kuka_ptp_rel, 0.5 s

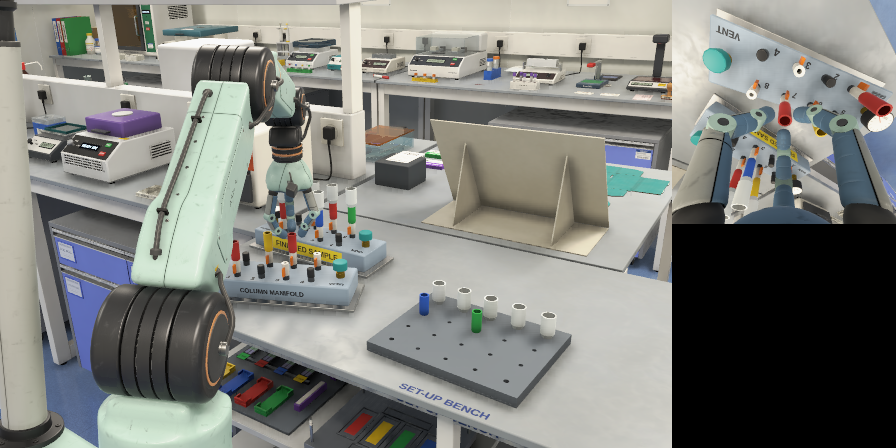R joints -29 40 66 -4 67 -73, 534 300 137, 0 1 -100, -24 97 1, 25, tips 0 -21 146, 18 11 146, -18 10 146. Torso joints 270. Base. Camera -403 -520 635, 74 56 -37, 59 -81 -4

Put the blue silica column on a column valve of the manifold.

PTP_REL {A1 6.36, A2 -5.30, A3 7.50, A4 0.87, A5 -2.58, A6 -6.53}
GRIP(26.0)
SET_index({index_x 0.7, index_y 0.0, index_z 1.0})
